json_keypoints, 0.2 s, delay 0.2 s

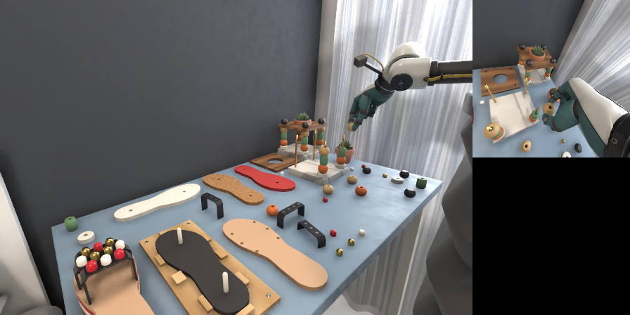R 441 -504 169, 23 20 -95, 64 -77 0, 13, tips 15 26 124, 15 65 125, 7 45 63, -10 42 57, -22 42 51. Base. Camera 133 293 346, 69 -64 -33, -69 -72 -4
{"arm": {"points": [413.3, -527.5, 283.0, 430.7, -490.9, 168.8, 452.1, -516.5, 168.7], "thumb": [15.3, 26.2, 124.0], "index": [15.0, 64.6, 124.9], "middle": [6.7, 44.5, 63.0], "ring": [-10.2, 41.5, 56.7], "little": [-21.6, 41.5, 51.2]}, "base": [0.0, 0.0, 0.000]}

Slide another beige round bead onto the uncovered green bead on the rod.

{"arm": {"points": [420.3, -522.9, 280.8, 442.1, -491.5, 166.7, 454.9, -506.8, 166.6], "thumb": [16.0, 36.6, 122.0], "index": [16.3, 55.7, 122.9], "middle": [6.7, 44.5, 62.9], "ring": [-10.6, 41.9, 56.5], "little": [-21.2, 41.6, 51.0]}}
